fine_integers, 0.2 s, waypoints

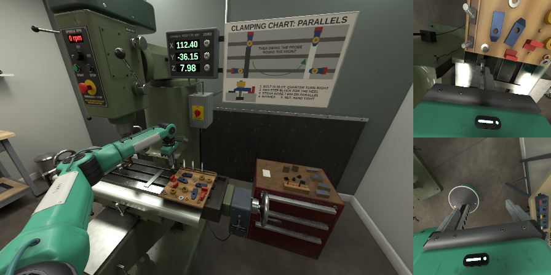R 392 -422 381, 0 0 -100, 0 -100 0, 110. L 644 599 74, 7 1 -100, -97 -24 -7, 8. Base. Head 32 24. Camera 133 50 551, 77 48 -41, 53 -85 0
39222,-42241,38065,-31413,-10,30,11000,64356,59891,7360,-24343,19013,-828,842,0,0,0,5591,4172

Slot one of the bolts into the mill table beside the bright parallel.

39244,-42264,38038,-31411,-8,23,11000,63797,64486,6893,-24151,18871,-924,0,4,-6,2,5585,4173
